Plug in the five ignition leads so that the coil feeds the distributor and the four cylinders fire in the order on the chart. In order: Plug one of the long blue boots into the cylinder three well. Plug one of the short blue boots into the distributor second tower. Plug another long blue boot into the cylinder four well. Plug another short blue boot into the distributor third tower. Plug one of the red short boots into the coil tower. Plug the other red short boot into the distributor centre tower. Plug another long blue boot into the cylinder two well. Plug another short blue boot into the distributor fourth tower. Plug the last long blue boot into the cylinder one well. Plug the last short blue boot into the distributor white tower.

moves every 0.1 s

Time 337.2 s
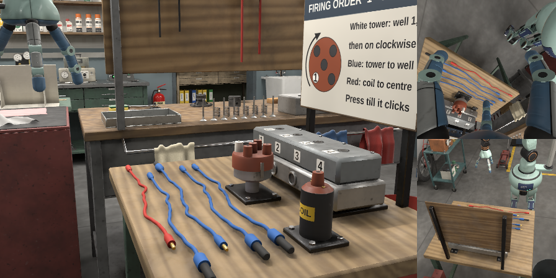C512 R428512424500600500458500591142t500418647i571541647m429541647e362422472

hold
B501499500
B504495499
B508490498
B512485496
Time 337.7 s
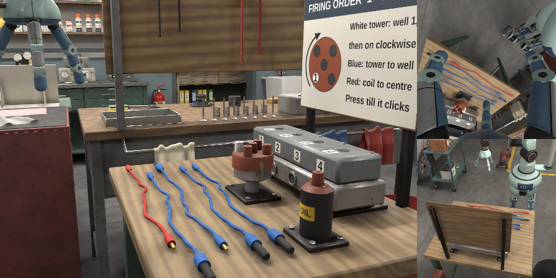C512 R430512423500600500458500591142t500418647i571541647m429541647e364422471

B516480495
B520475494
B523472494
B525469493
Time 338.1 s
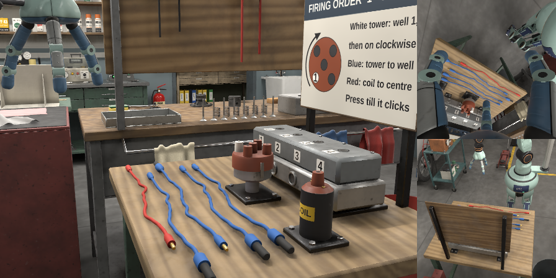C512 R441512415500600500459500591142t500418647i571541647m429541647e376422464

B527467493
B528465492
B529463492
B530462491
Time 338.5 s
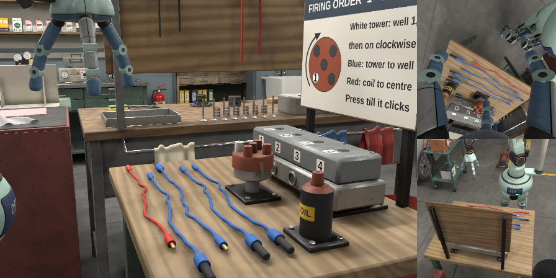C512 R457512404500600500461500592142t500418647i571541647m429541647e393422455

B530463491
B528465492
B527466493
B525469493
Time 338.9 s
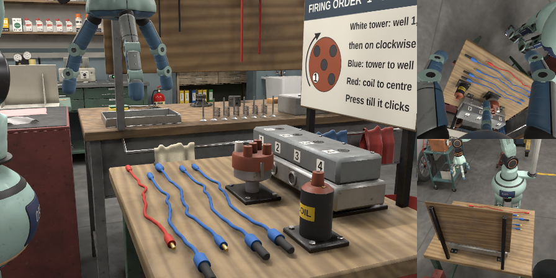C512 R473512392500600500464500593142t500418647i571541647m429541647e410422444

B523471493
B520475494
B517479495
B513484496
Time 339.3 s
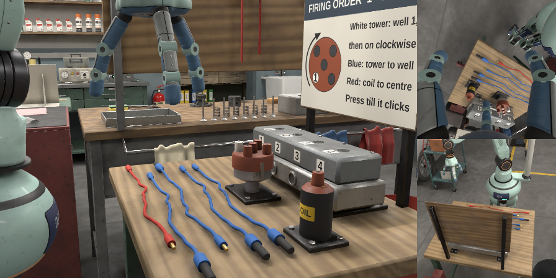C512 R485512383500600500466500594142t500418647i571541647m429541647e422422436

B509489498
B505494499
hold
hold
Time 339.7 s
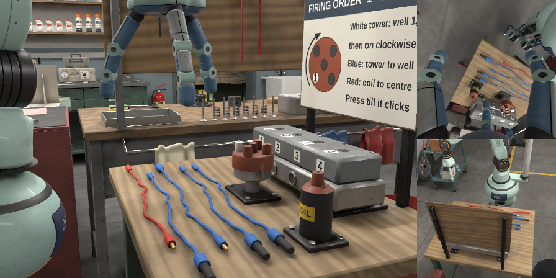C512 R488512380500600500466500594142t500418647i571541647m429541647e426422434

R505507509493503505500t500503500i497498500m503498500
R512516517485505510500t500512500i490494500m510494500
R517523524482503510500i490494500m510494500
R519526528481501508500t500510499i491495499m509495499
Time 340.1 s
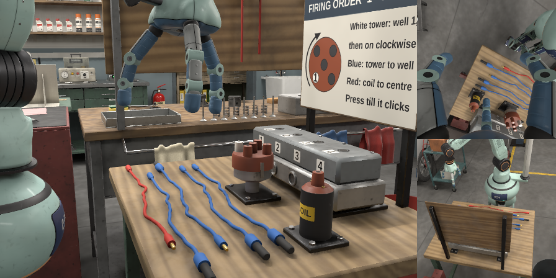C512 R491518386489598483470513594127t500428647i562536647m438536647e429423437

R520530531481500505500t500507499i491495499m509495499
R521533533481498503500t500505500i490495500m510495500
R520534534482496500500t500505500i489494500m511494500
R520534534482495497500t500506500i489494500m511494500
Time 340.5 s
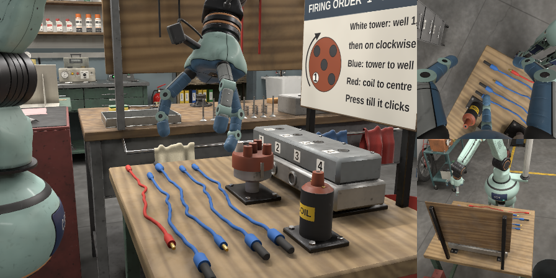C512 R500531399484588455466537586105t500436646i551529647m449530647e440427441

R519533533483494494500t500508500i490494500m510494500
R519534532485493492500t500509500i491495500m509495500
R518534531488493489500t500509500i496497500m504497500
R517535529490493487500t500509500i497498500m503498500
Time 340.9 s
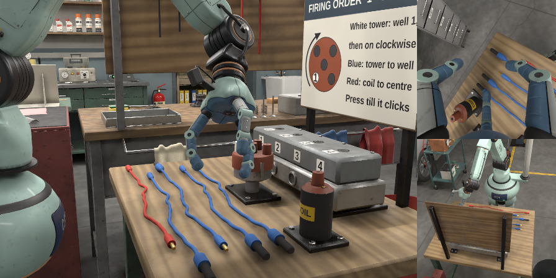C512 R509546412499576435464560571081t500446646i540523647m460523647e452434450

R515534523493494487500t500508500i498499500
R513533518496495486500t500502500i494497499m506497499
R509533509498497485500t500511499i482490496m518489496
R505531500500498486500t500504500i496497500m504497500
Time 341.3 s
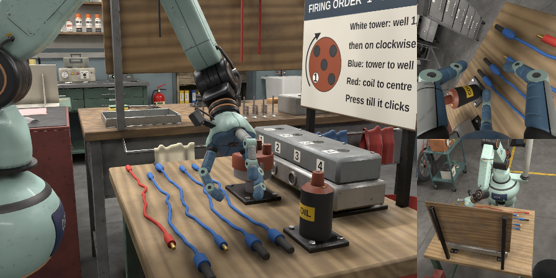C512 R516560420519568429473573563066t500454646i533519645m467519645e461443457

R503526494501499492500t500502500i505503501m495503501
R501521493
R501512496500500499500
Rt500499500
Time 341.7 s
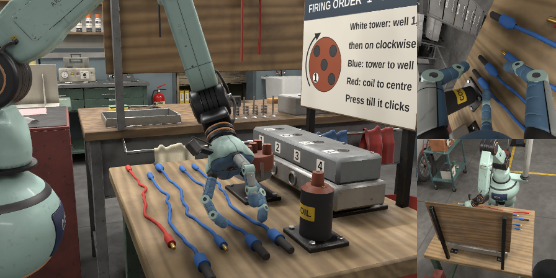C512 R517569418524567430478574563069t500457646i537521646m463521646e467448457

hold
hold
hold
hold
R501500499
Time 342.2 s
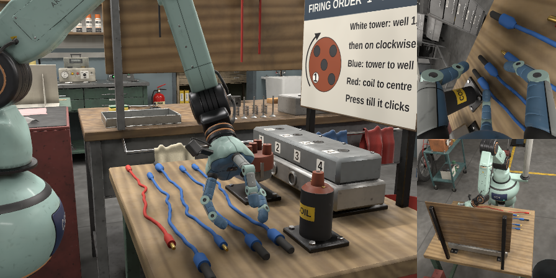C512 R517569418524567430478574563072t500456646i538522646m462522646e467448457

hold
hold
hold
R502511495500501500500t500512500i490494500m510494500
R504521490
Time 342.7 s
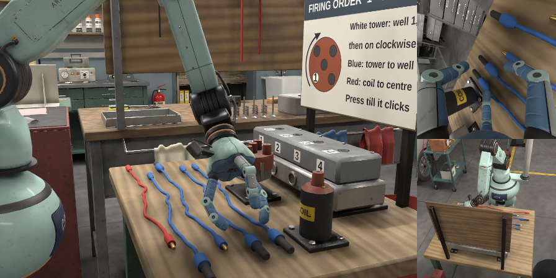C512 R517570418524567430478574563071t500456646i538522646m462522646e469450456

R504522490t500512500i490494500m510494500
R503517493t500511500i490494500m510494500
R501513495t500511500i490496500m511495500
R500512494t500511500i491497501m511495500
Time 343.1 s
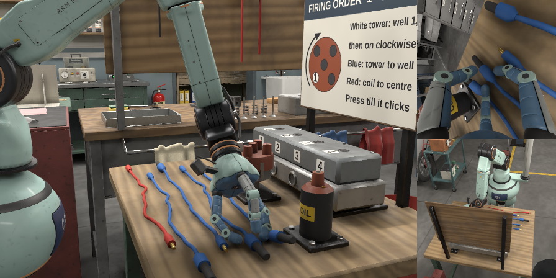C512 R519578415524567430479574564035t500475646i521512646m474510646e473455455

R500507495i495498501m512498500
Rt500505500i497500501m507502500
Rt500504500i497500501m507503500
Rt500503499i495500499m507503498
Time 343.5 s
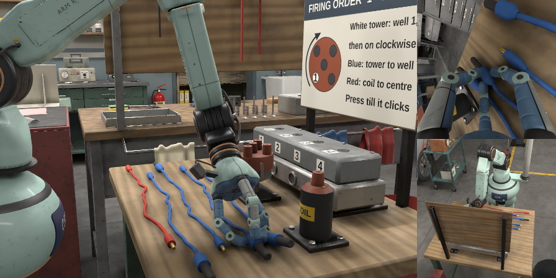C512 R519579414525567430479574564021t500482647i516507646m480504646e474455455

R499501498t500506498i492498497m510501497
R499497498t500506497m510501497
R500492498t500506497i492497496m511500497
R500486499t500505498i491496496m511500497
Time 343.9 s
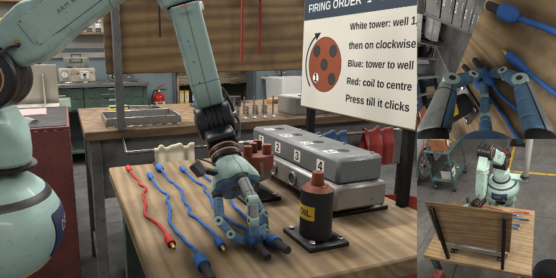C512 R519577414524567430479574564017t500485645i514508646m482505646e473454455

R500481500t500505498i490495495m512498496
R499477500t500505498i489494495m513497495
R500476500t500506498i487494494m514496494
R500479500t500506497i486493493m515496493
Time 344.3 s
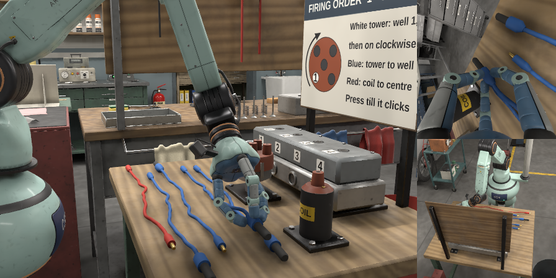C512 R519568413524567430479574563015t500487645i515507646m484505646e467447454

R500488500t500506497
Rt500503498i490495495m511498495
Rt500502499i491496496m510499496
Rm509499496
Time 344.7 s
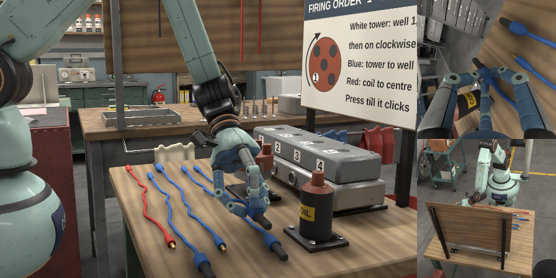C512 R519564413524567430479574563015t500487645i515507646m483505646e465445454

R499499501500501500500t500504498i489495494m512497495
R495491510500505503500t500509496i483492490m517494491
R490481521500509506500t500510494i481490488m520492489
R483472532502510508500t500511494i479490488m521492488
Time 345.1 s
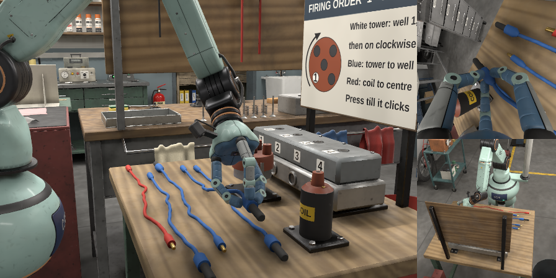C512 R517562416518568429480574564014t500488644i515507646m484505646e463444456

R478465539505509508500t500512493i477489486m523491486
R476461542509509508500i476488485m524490486
R477460543513509508500t500513493i476488484m525490485
R485461544517509508500t500514492i475488483m526490484
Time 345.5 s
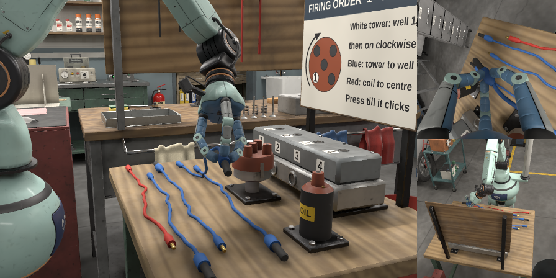C512 R506545435499577436481563576013t500489644i514507646m484504645e449434459

R495462545520510508500i474487482m527490483
R515469542523510507500
R534477538526510506500
R549485531528510506500
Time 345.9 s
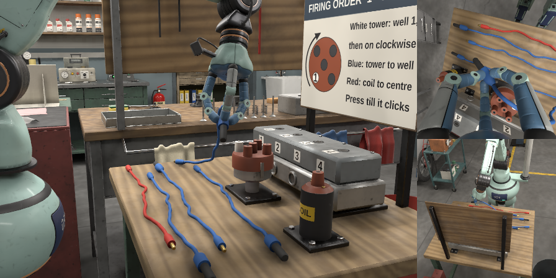C512 R508533453486591461487537592012t500489644i514507646m484504645e447432457

R557492524530509505500
R560496521532506503500
R560497519533502500500
R559497519535498497500
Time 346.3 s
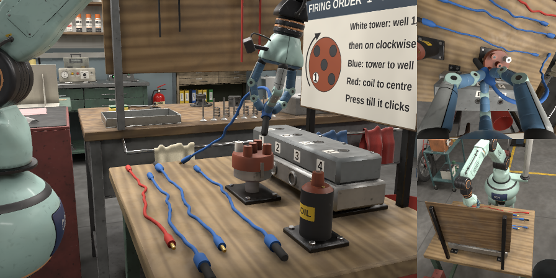C512 R535529466478597511496488599013t500489644i514507646m484504645e466446451

R558498519535495495500
R558500519535493491500
R554504518534491489500
R535510511523494492500
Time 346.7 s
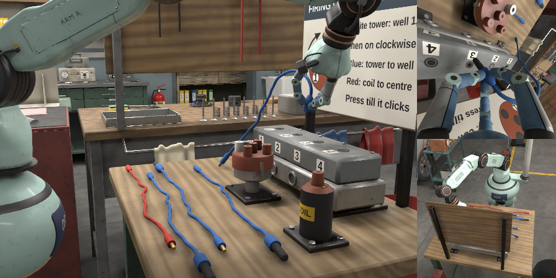C512 R560528476483582554482443580013t500489644i514507646m484504645e484470443

R516516505511498496500m528491483
R505514502
R501512501
R500508500
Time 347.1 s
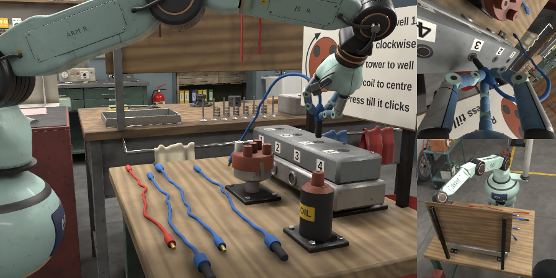C512 R564534477485577562478437574012t500489644i514507646m484505645e487478442

hold
hold
hold
Ri473488482
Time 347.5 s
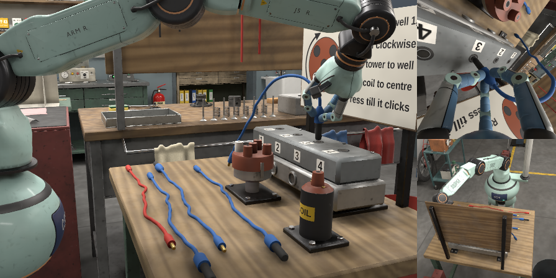C512 R564534477485577562478436574012t500489644i514507646m484505645e487478442

hold
Rt500514492i472488481m529491482
R501501500499500501500t500520487i466484473m535487474
R501502500498500502500i465483472m535487473
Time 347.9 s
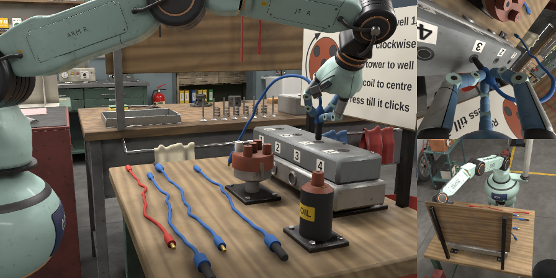C512 R564535477484578561479437575012t500490643i514507646m484505645e487479442

R501503501m536487473
R501503501
R500503500
R500504499
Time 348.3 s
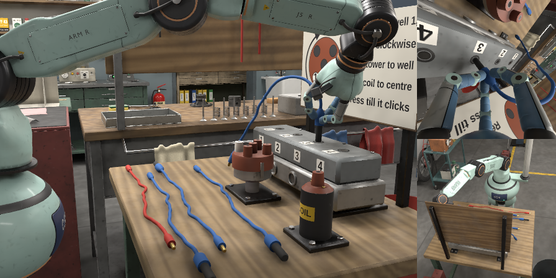C512 R564536477484578560479438575012t500490643i514507646m484505645e488481442

R500507499
R500510500
R500512501
R500514500
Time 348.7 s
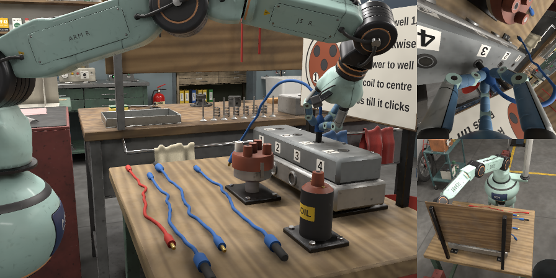C512 R564540477484578560479438575011t500491643i514507646m484505645e488482442

R499515500
R499516500
R500517501t500517490i465482471
R500517501
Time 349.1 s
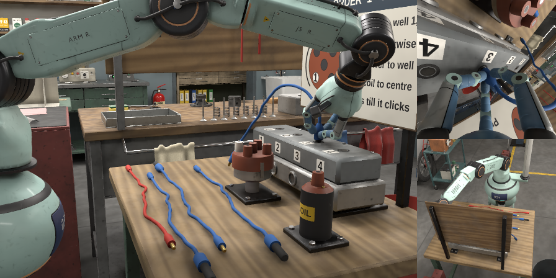C512 R564545477484578561479437575011t500492642i514508646m485506645e489483442

R500514501
R500512501
R500511502
R500511502499500501500t500518488i467480473m534483474
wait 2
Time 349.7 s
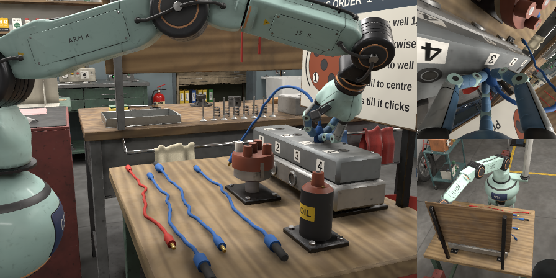C512 R564547477484578561479437575011t500493642i514509646m484507645e489484442

R500507502
R500504502
R500501502
R500498502
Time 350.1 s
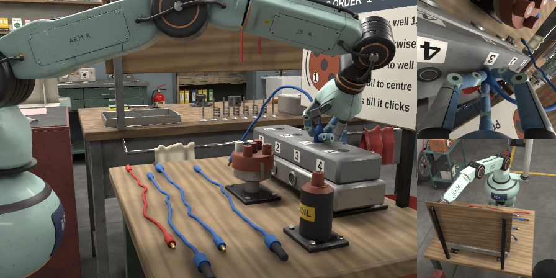C512 R564546477484578560479438575011t500492643i514508646m484506645e489483442

R500498502
Rt500520486i467482473
hold
hold
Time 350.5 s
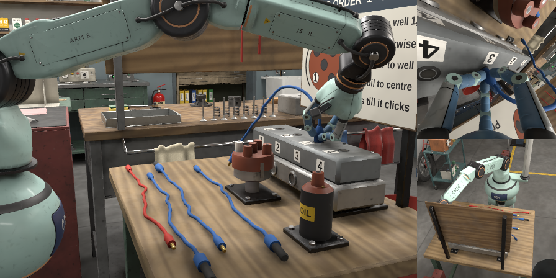C512 R564546477483578560480438576011t500491643i514507646m484505645e489483442

hold
hold
hold
R500500501t500519487i469484477m531486478
R500501501t500509495i485492492m515493492
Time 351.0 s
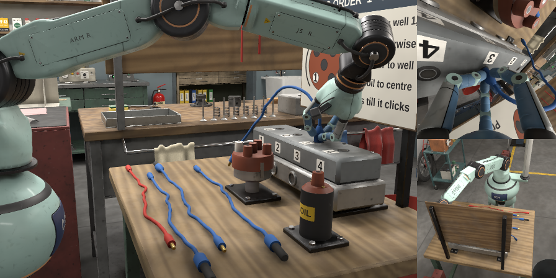C512 R564546477483579560480438576011t500491643i514507646m484505645e489483442

Rt500499500i501500500m500500501
R500499500t500497500i502501500m498501500
R500496499t500496500i503502500m497502500
R501490497t500485501i510507499m490508499
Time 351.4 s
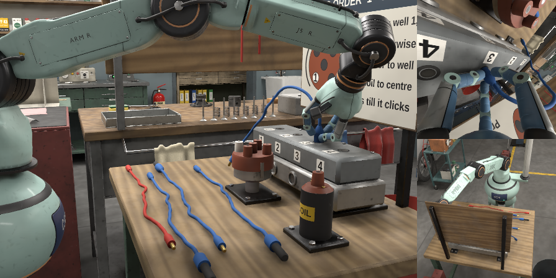C512 R564545477483578560480438576017t500488643i517508646m482506646e489483442

R502481491t500474502i520513499m480516499
R501477490499500500500t500478502i516510500m485512500
R491481506492501498500i509506501m492507501
R478490526485502497500t500496501
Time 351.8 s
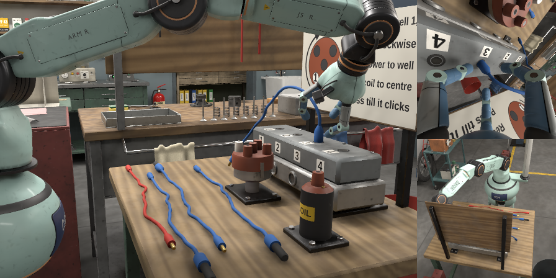C512 R564537475485581556480442579060t500463646i533519646m466519646e487477443

R467498542480502495500t500498501
R462505551477502494500
R462508551478503494500
R462509553480503494500
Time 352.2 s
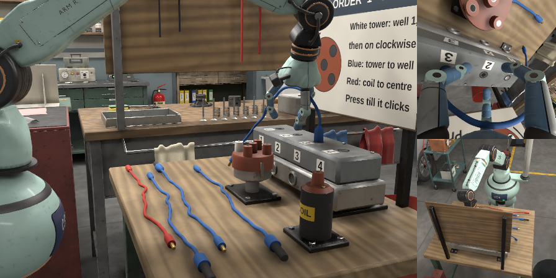C512 R550539492492594533479466592062t500461647i534520647m466520647e472454460

R463509552483503495500
R462509552486503495500
R462510551489503495500
R462511551491503496500
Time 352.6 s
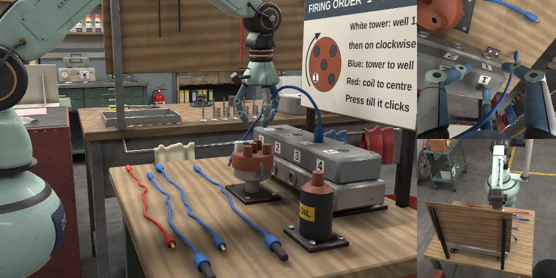C512 R534543514501600510482491598062t500461647i534520647m466520647e461448474

R462512552492503496500
R463515550493503496500
R473522538495502496500
R485530522497501498500
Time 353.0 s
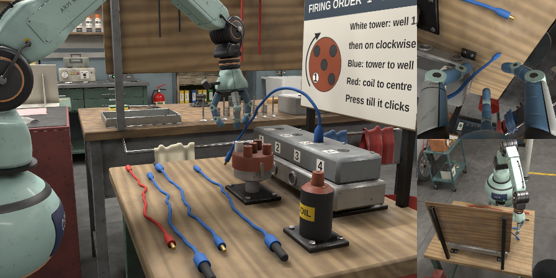C512 R519549535508600498486503599062t500461647i534520647m466520647e455450487

R495530509
R500524502
R501513499
hold
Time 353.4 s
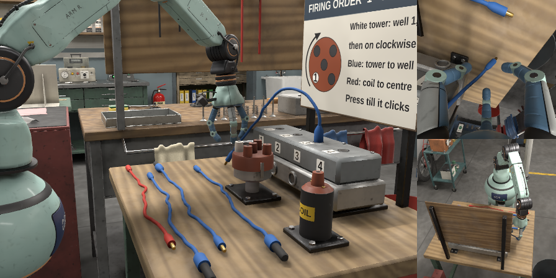C512 R517560539509599496487505599062t500461647i534520647m466520647e457454491

hold
hold
R501514502502505503500t500511500i491494500m509495500
R501527503503509506500t500512500i489494500m511494500
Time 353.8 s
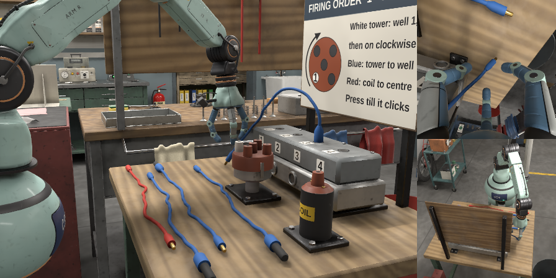C512 R517563539508600497490504599058t500463647i532519647m467519647e458456491

R501529503503509506500t500512500i489494500m511494500
R500522502502506504500t500513500i489494500m511494500
R500514500501503502500t500512500i489493500m511494500
R500508499t500511500i489493500m511494500
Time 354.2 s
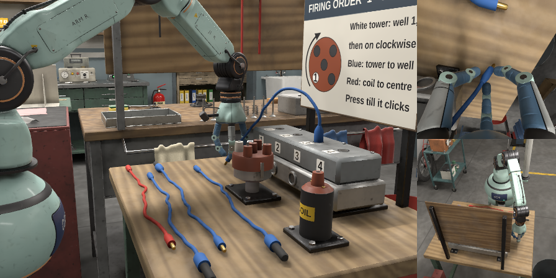C512 R517573540501600499499501600026t500481647i518511647m481511647e463463493

R500504500t500504499i494496498m505497498
Rt500503499i496498499m504497499
Rt500504498i494497497m505497497
R500499500t500509496i488494494m511494495
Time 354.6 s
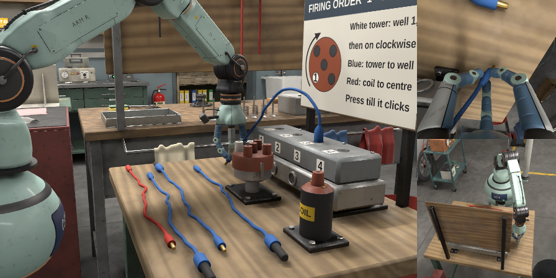C512 R517574540501600499499501600015t500485646i514508647m486508646e463463493

R500497500t500512495i485492492m514492493
R500493500t500509496i489493494m511494494
R500489500m510493494
R500486500
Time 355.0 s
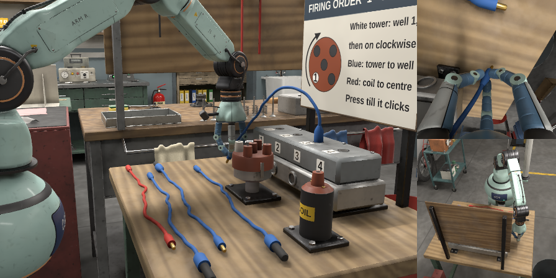C512 R517571540501600499499501600011t500487646i511507646m488508646e462462492

R500481500
R500477500
R500477500
R500480500
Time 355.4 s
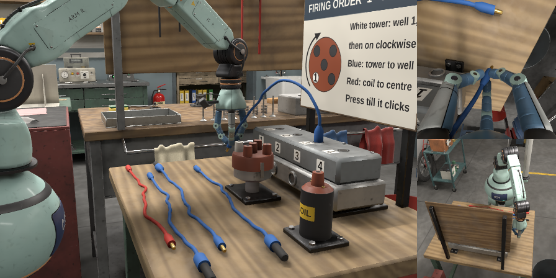C512 R517562540501600500499500600011t500487646i512506646m488508646e460457490

R500488500
hold
hold
hold
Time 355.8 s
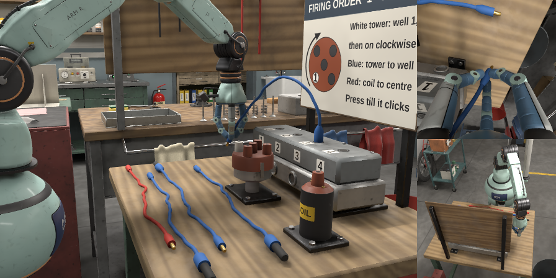C512 R517559540501600499499501600011t500487646i512506646m488508646e459456490

R503494488499504499500t500512494i485492491m514490491
R506487474498508499500t500514493i483491490m516489490
R509481461497513498500i483490489
R511476452495516497500
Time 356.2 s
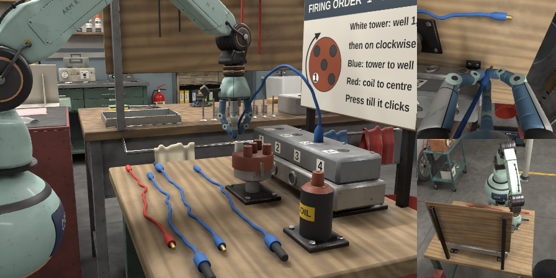C512 R519554530502600497511503599010t500488646i511506646m488508646e458451485

R512474448493517496500m516488490
R512474449491517494500t500515491i481489487m519487487
R512474450488517492500t500517490i479488485m521486485
R512475450485517490500t500519489i476486483m523484483
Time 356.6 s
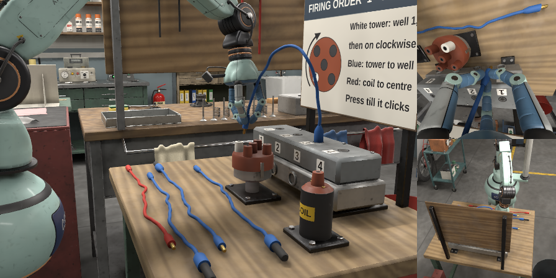C512 R525541505510598480540514591009t500488645i511506646m488508645e454443475

R512477450484517487500
R511481453484516486500
R507495469488510491500t500519489i477487483
R504508486494504496500
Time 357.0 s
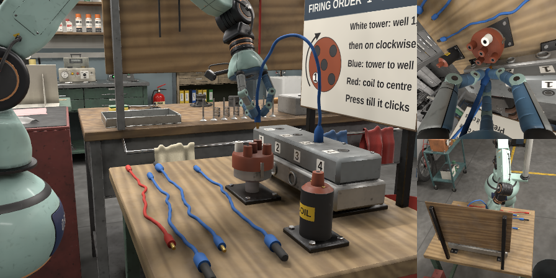C512 R529536487519590460558522578009t500488645i511506646m488507645e452439472

R501514496497502498500t500516491i480488486m520486486
R500511499t500513493i484491490m515488490
R500506500
R500502500
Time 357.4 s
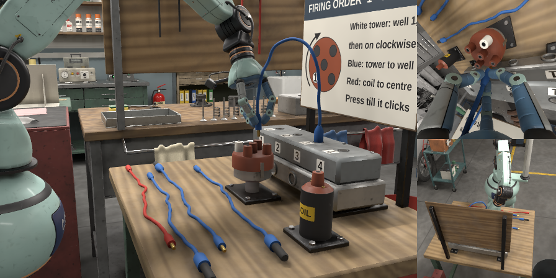C512 R529540487519589458560523577010t500488646i511506646m488507645e453441473

hold
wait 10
Rm515487490
R500501499502500501500t500518490i479488485m519484486
R500502498507500504500t500519489i477487483m521484484
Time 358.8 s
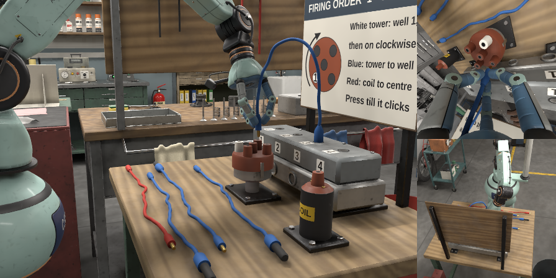C512 R529540487519589459559523577009t500488646i511506646m488507645e453441473

R501502497509500505500m521484484
R501502498506500503500
R500502499
R500503501
